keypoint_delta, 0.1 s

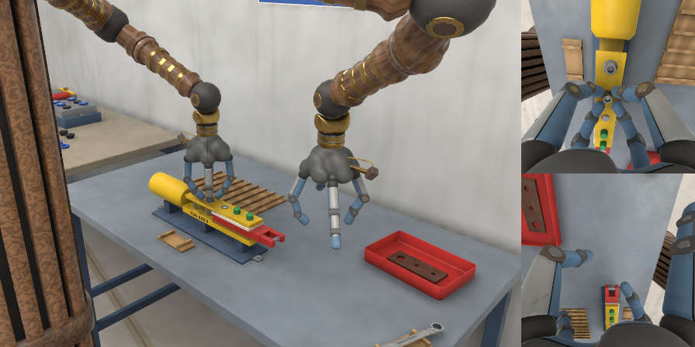R 151 534 1017, 0 100 1, -100 0 0, 79, tips 0 -50 179, 144 0 160, 0 49 179, -144 0 160. L -149 599 1295, 0 100 0, -9 0 100, 26, tips 0 22 178, 23 0 179, 0 -23 179, -24 0 179. Base. Camera 735, 0 38 92, 100 0 0

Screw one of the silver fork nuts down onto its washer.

R500501500505499500496499500t500500500i503500497m500501500r497500497 L501501499476499499521500505t500500500i500500500m500500500r499501500 B500500500
